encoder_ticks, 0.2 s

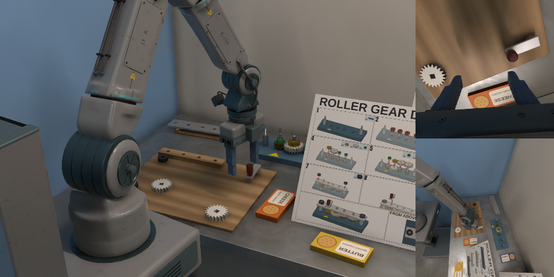R joints -8 28 -15 123 14 30 82, 474 -32 96, 1 0 -100, 99 -17 1, 69. Torso joints 596. Base. Camera -538 -693 765, 72 54 -44, 58 -81 -5
1956,2370,1880,3448,2211,2387,2983,69,596,0,0,2048

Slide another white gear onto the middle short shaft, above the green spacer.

1953,2330,1879,3555,2214,2325,3002,69,596,0,0,2048
